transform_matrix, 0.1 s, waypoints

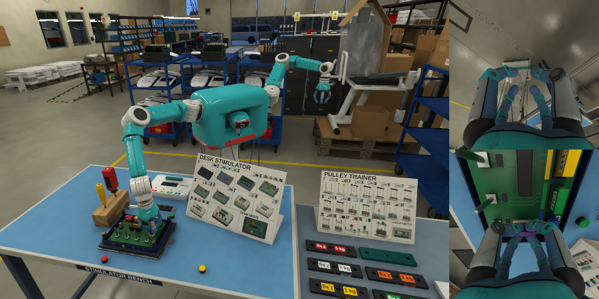R 374 -625 59, 1 4 -100, -1 100 4, 11, tips 0 -11 121, 12 0 122, 0 13 122, -13 0 122. L 153 622 324, 1 -1 -100, 76 65 1, 32, tips 0 23 123, 23 0 123, 0 -23 123, -23 0 123. Base. Camera 1182 -758 800, -76 46 -45, 53 85 -2
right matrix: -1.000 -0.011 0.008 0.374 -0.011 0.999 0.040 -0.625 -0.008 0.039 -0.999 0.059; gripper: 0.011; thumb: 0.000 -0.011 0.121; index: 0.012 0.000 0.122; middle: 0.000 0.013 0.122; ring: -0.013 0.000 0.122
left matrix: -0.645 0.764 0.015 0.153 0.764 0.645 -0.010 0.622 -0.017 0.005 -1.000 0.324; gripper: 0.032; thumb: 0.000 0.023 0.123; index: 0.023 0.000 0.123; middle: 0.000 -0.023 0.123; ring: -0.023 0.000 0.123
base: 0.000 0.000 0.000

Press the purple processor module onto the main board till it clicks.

right matrix: -1.000 -0.012 0.004 0.374 -0.012 0.999 0.040 -0.626 -0.004 0.040 -0.999 0.046; gripper: 0.000; thumb: 0.000 0.014 0.101; index: -0.027 0.002 0.084; middle: 0.000 -0.026 0.081; ring: 0.026 0.001 0.082
left matrix: -0.645 0.764 0.013 0.155 0.764 0.645 -0.008 0.621 -0.015 0.005 -1.000 0.325; gripper: 0.033; ring: -0.024 0.000 0.123
